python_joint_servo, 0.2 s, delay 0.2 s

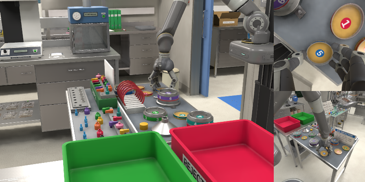R joints 26 42 11 116 -27 26 36, 518 -134 29, 1 -1 -100, 76 -65 2, 78, tips 0 -50 176, 30 43 177, 0 52 178, -30 43 177. Torso joints 884. Base. Camera 962 1497 539, -17 -94 -30, -98 18 -1
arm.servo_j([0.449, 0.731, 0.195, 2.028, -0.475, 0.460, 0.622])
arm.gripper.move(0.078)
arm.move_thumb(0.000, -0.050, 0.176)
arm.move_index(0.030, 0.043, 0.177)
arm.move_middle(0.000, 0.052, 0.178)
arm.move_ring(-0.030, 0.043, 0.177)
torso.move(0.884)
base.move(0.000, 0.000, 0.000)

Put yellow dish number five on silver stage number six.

arm.servo_j([0.399, 0.617, 0.237, 2.059, -0.456, 0.556, 0.617])
arm.gripper.move(0.063)
arm.move_thumb(0.000, -0.040, 0.175)
arm.move_index(0.030, 0.040, 0.177)
arm.move_middle(0.000, 0.040, 0.177)
arm.move_ring(-0.030, 0.039, 0.177)
